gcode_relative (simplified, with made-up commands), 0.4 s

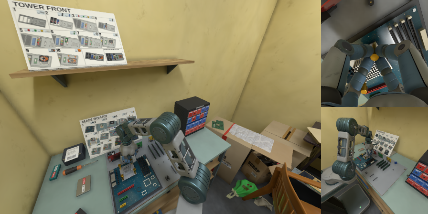R 517 62 83, -1 0 -100, -97 -25 1, 12, tips 0 -16 157, 15 0 157, 0 15 157, -15 0 158. Base. Camera 19 118 738, 76 -44 -48, -50 -87 0

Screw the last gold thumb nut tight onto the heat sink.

G91 G1 X-0.1 Y-0.1 Z0.4 A0.1 B-0.3 C-24.3 S0.0
M100 (thumb) 0.0 6.7 -5.0
M100 (index) -9.5 0.0 -8.7
M100 (middle) 0.0 -9.2 -7.7
M100 (ring) 10.5 0.0 -8.0
